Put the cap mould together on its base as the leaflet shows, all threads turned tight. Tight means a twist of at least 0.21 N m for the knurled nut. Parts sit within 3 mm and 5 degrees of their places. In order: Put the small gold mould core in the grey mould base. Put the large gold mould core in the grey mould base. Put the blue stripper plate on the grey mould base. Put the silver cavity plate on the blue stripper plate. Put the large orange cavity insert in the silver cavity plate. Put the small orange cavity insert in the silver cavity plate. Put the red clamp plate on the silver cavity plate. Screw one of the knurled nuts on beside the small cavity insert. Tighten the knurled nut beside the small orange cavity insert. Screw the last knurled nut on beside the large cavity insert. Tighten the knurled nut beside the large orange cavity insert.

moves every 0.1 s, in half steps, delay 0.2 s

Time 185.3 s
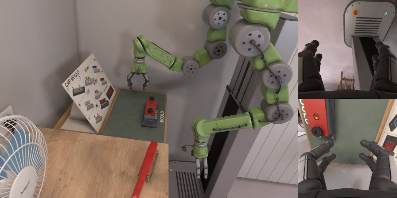C532 R498646518501600500400501499060t519462647i518538647m482538647r482462647e569610525 L585707430517599500501500600126t518574647i518426647m482426647r482574647e640607420

hold
hold
hold
hold
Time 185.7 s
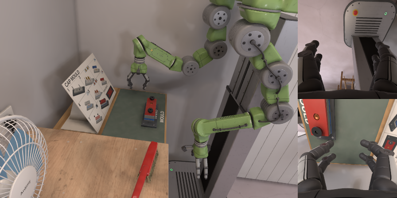C532 R498646518501600500400501499060t519462647i518538647m482538647r482462647e569610525 L585707430517599500501500600126t518574647i518426647m482426647r482574647e640607420

done
